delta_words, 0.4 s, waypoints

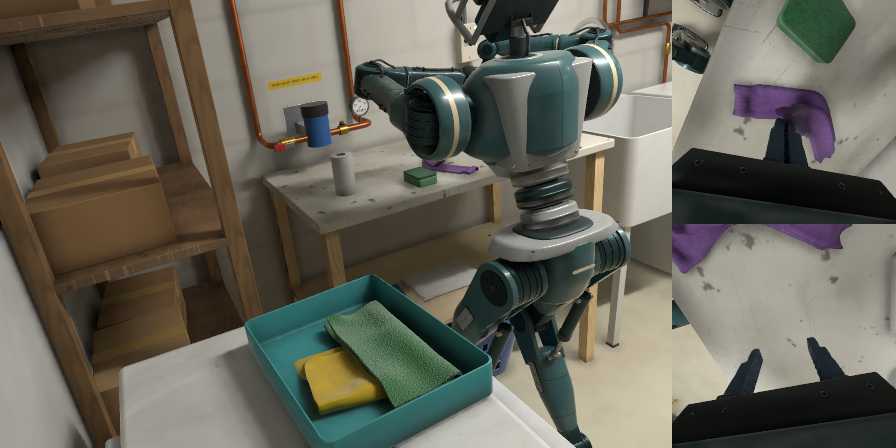R 455 389 1717, -1 100 0, -29 0 96, 63. L 307 430 1558, -20 95 24, -64 -31 70, 3. Base. Camera 1390, -5 38 92, 99 14 0

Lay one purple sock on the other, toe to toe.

R right 0 L right 17 down 36 near 29 tipnear 2 ccw 2 tipright 1 close 3
